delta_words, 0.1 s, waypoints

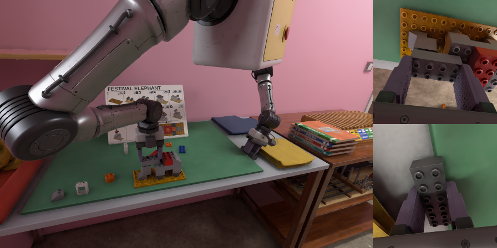R 330 460 797, -41 90 -13, -86 -43 -27, 31. L -118 374 591, 0 100 0, 95 0 31, 57. Base. Camera 486, 2 38 92, 100 -4 0

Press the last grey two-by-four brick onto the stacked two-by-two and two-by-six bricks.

R up 1 tipleft 1 close 31 L down 5 close 2 B500500500
